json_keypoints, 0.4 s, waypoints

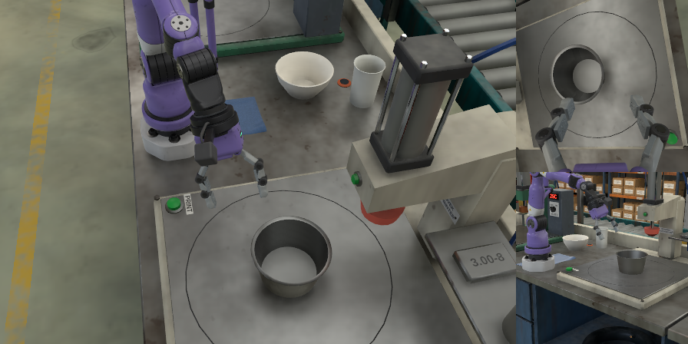R 311 -192 998, 43 -20 -88, -77 -59 -24, 70. Camera 573 -551 1567, -35 56 -75, 84 54 1
{"arm": {"points": [259.0, -167.5, 1103.5, 345.7, -165.4, 1009.1, 276.4, -218.6, 987.3]}}

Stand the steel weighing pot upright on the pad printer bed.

{"done": true}
